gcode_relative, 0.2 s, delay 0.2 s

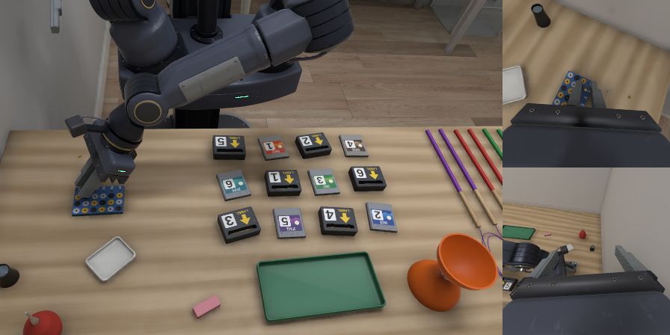R 330 -352 319, 88 -5 -48, 4 -99 17, 110. L 424 -302 27, 16 -57 -80, -96 -27 0, 16. Camera 879 -174 666, -57 24 -79, 22 96 14

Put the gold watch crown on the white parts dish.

T2 G91 G1 X0.0 Y0.0 Z0.0 A0.0 B0.0 C0.0 S9.7
